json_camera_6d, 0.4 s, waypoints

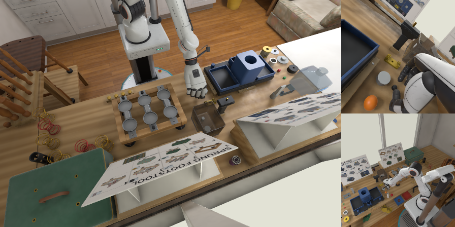R 154 -125 943, 1 46 89, 33 84 -43, 13, tips 24 42 155, 25 91 157, 9 62 105, -14 57 94, -30 55 85. Base. Camera 798, -2 -46 -89
{"arm": {"position": [0.154, -0.125, 0.943], "rotation": [0.945, -0.294, 0.139, 0.326, 0.840, -0.434], "gripper": 0.013, "thumb": [0.024, 0.042, 0.155], "index": [0.025, 0.091, 0.157], "middle": [0.009, 0.062, 0.105], "ring": [-0.014, 0.057, 0.094], "little": [-0.030, 0.055, 0.085]}, "base": [0.000, 0.000, 0.000]}

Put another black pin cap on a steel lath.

{"arm": {"position": [0.156, -0.118, 0.959], "rotation": [0.946, -0.292, 0.137, 0.323, 0.841, -0.435], "gripper": 0.014, "thumb": [0.025, 0.042, 0.155], "index": [0.025, 0.091, 0.157], "middle": [0.009, 0.062, 0.105], "ring": [-0.014, 0.057, 0.094], "little": [-0.030, 0.055, 0.085]}, "base": [0.000, 0.000, 0.000]}
